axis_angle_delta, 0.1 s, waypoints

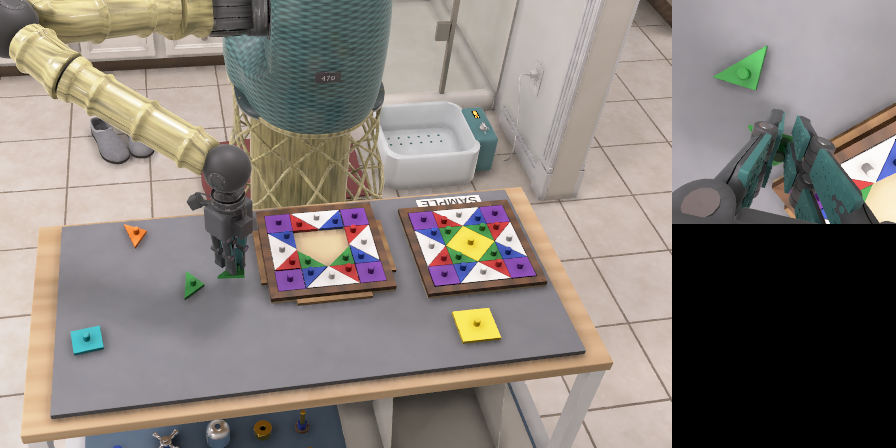R 624 -266 918, 1 -1 -100, -64 77 -1, 12. Base. Camera 1800 -342 2124, -71 17 -68, 18 98 6

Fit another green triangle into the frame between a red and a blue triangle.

position: -0.8 2.2 1.0; rotation: 0.00 0.00 1.00 9.0; gripper: 0.0
base: 0.1 0.0 0.0
